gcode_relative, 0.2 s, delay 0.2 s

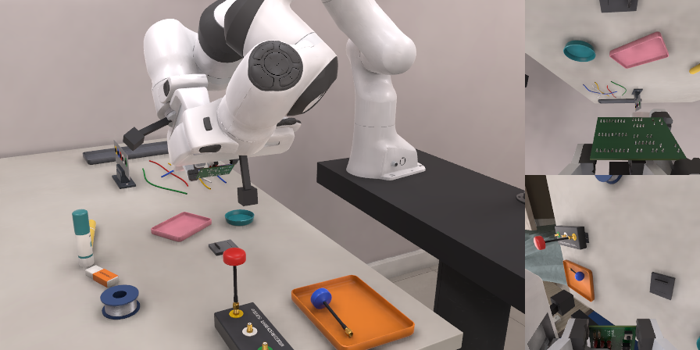R 668 -4 156, 0 64 -77, 0 -77 -64, 39. L 620 4 167, 0 -76 -64, 100 0 0, 26. Camera 886 810 425, -37 -87 -32, -92 39 -1

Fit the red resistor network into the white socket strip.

T1 G91 G1 X0.0 Y0.0 Z0.0 A0.0 B0.0 C0.0 S28.7
T2 G91 G1 X-3.2 Y20.9 Z17.1
